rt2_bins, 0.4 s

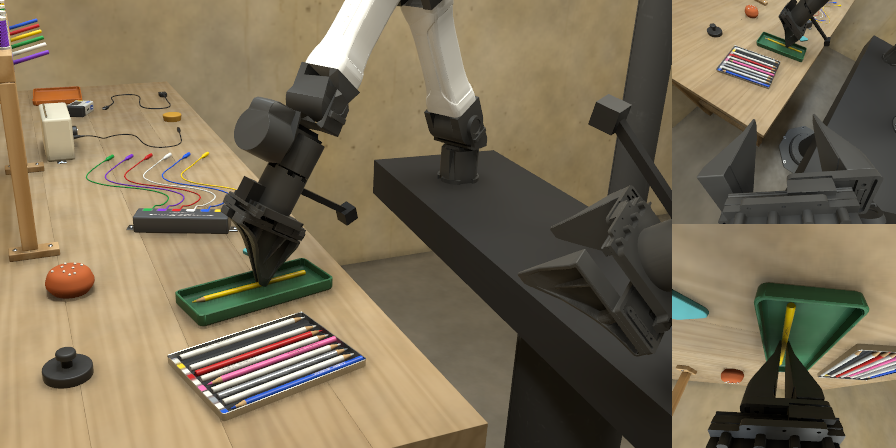R 442 -99 18, 51 14 -85, -28 96 0, 7. L 252 266 192, 36 -71 -60, -76 -60 25, 75. Camera 644 838 489, -28 -88 -38, -95 30 2

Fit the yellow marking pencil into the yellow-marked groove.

0 129 135 153 126 131 127 236 128 128 128 128 128 128 0
